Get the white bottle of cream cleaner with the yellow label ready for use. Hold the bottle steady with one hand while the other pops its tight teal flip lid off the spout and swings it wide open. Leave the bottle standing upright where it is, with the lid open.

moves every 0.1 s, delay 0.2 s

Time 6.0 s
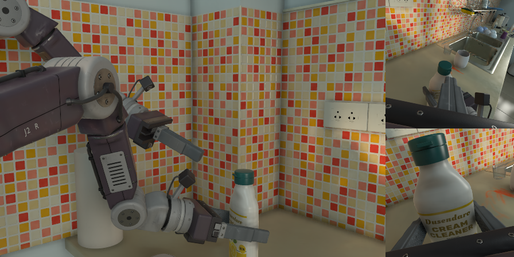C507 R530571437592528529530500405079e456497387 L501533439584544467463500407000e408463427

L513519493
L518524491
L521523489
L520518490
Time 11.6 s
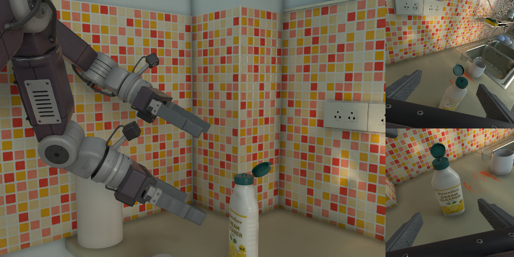C507 R497556427581552526530500405110e438468374 L504522452586548482484493402110e404460425

hold
hold
hold
hold
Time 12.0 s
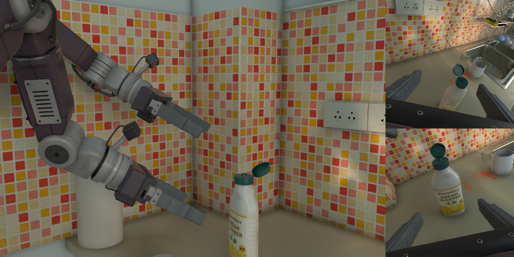C507 R497556427581552526530500405110e438468374 L504522452586548482484493402110e404460425

done
